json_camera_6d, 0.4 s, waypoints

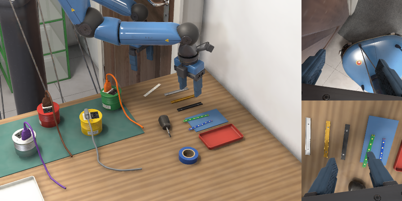R 137 -41 1732, 9 76 65, 72 40 -57, 56. L -36 -160 2102, 5 82 56, -61 47 -64, 94. Camera 1898, 2 -79 -61
{"right": {"position": [0.137, -0.041, 1.732], "rotation": [0.692, -0.516, 0.505, 0.716, 0.400, -0.572], "gripper": 0.056}, "left": {"position": [-0.036, -0.160, 2.102], "rotation": [0.790, 0.314, -0.527, -0.611, 0.471, -0.637], "gripper": 0.094}}

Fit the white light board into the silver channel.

{"right": {"position": [0.023, -0.074, 1.846], "rotation": [0.595, -0.646, 0.478, 0.794, 0.379, -0.476], "gripper": 0.056}, "left": {"position": [-0.036, -0.160, 2.102], "rotation": [0.790, 0.314, -0.527, -0.611, 0.471, -0.636], "gripper": 0.094}}
